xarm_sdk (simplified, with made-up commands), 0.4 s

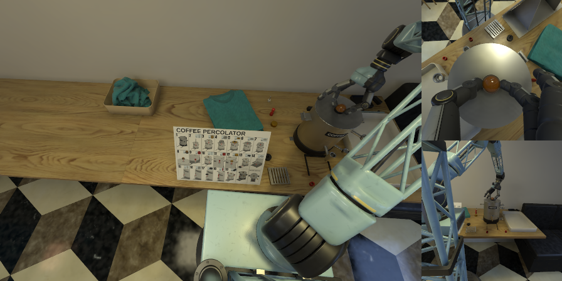R 604 -329 290, -31 29 -90, 62 78 3, 34, tips 0 -31 176, 30 95 176, 0 26 177, -30 96 176. Base. Camera 7 209 925, 50 4 -86, 8 -100 0
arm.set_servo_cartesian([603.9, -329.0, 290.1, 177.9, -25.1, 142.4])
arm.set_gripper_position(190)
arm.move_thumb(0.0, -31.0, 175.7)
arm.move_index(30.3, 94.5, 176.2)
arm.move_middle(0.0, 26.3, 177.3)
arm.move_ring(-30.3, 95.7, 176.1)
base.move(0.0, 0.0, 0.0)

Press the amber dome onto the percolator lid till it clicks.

arm.set_servo_cartesian([601.3, -327.3, 272.9, 178.0, -25.2, 142.3])
arm.set_gripper_position(92)
arm.move_thumb(0.0, 6.3, 158.0)
arm.move_index(30.3, 95.7, 175.2)
arm.move_middle(0.0, -25.2, 147.4)
arm.move_ring(-30.3, 95.8, 175.2)
